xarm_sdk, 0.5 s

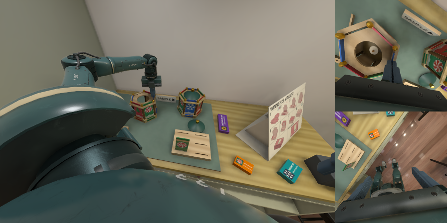R 330 -126 398, 0 0 -100, 0 -100 0, 110. L 410 561 175, 0 1 -100, 78 -62 0, 2. Base. Head 48 44. Camera 84 61 593, 48 54 -69, 74 -67 0
right.set_servo_cartesian([329.5, -125.5, 397.8, -180.0, 0.0, 0.0])
right.set_gripper_position(850)
left.set_servo_cartesian([409.6, 560.9, 174.7, -179.8, -0.3, 51.6])
left.set_gripper_position(13)
base.move(0.0, 0.0, 0.0)
head.move(48.0, 43.9)

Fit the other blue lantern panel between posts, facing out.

left.set_servo_cartesian([409.8, 559.6, 167.1, -179.8, -0.3, 51.7])
left.set_gripper_position(0)
base.move(0.0, -0.1, 0.0)
